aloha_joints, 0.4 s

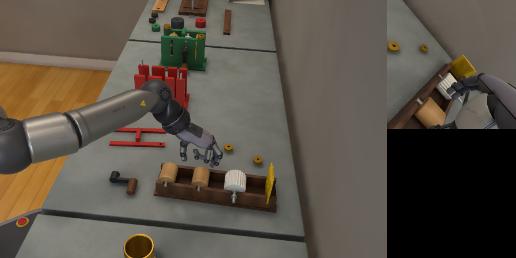R joints 138 83 38 99 -118 -65 63, 493 -447 899, 0 0 -100, 76 -65 0, 54, tips 13 6 104, 20 73 105, 5 73 105, -9 34 56. Torso joints 703. Base. Camera 129 -965 1515, 43 64 -64, 85 -53 4
[2.407, 1.446, 0.664, 1.736, -2.062, -1.137, 1.099, 0.67, 0.013, 0.006, 0.104, 0.020, 0.073, 0.105, 0.005, 0.073, 0.105, -0.009, 0.034, 0.056, 0.703, 0.000, 0.000, 0.000]

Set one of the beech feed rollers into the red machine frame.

[2.321, 1.400, 0.619, 1.686, -2.075, -1.010, 1.150, 0.67, 0.013, 0.006, 0.104, 0.021, 0.074, 0.105, 0.005, 0.073, 0.105, -0.009, 0.034, 0.055, 0.703, 0.000, 0.000, 0.000]
